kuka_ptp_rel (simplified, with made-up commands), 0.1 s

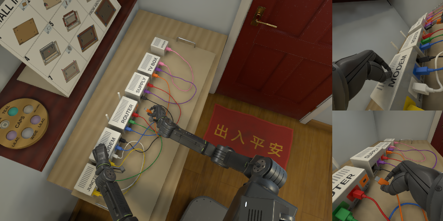R joints 25 12 -11 79 -26 -62 111, 661 -312 70, 70 12 -70, 17 -99 0, 5, tips 14 27 104, 13 51 105, 6 38 53, -8 36 47, -18 35 43. L joints 63 7 -69 37 98 -17 -41, 731 -13 105, 37 -31 -88, -67 56 -48, 0, tips 13 -37 102, 13 -50 105, 5 -37 62, -8 -33 56, -18 -33 50. Torso joints 775. Base. Camera 307 168 1397, 20 -36 -91, -85 -53 3

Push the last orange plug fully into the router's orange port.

R: GRIP(0.0)
L: PTP_REL {A1 0.01, A2 0.02, A3 -0.04, A4 0.04, A5 -0.03, A6 0.01, A7 0.07}
L: GRIP(20.8)
L: SET_thumb({thumb_x -0.1, thumb_y 2.3, thumb_z 0.4})
